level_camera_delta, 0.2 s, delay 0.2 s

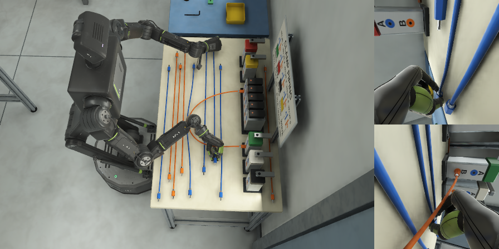R 120 1595 546, 2 62 -79, 100 -5 -2, 3, tips 14 32 125, 16 56 126, 7 44 66, -10 42 59, -22 41 53. L 136 1595 1246, 3 61 79, -100 3 2, 2, tips 15 -34 124, 16 -57 125, 6 -44 71, -10 -40 63, -21 -39 57. Base. Camera 1607, -1 91 42, 100 1 0

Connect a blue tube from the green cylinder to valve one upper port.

R485490499500500503497t502515496i502485495m500501499r500501499l500501498 L487490501501501503499t503475490i504524490m500500495r500500496l500499496 B500500500
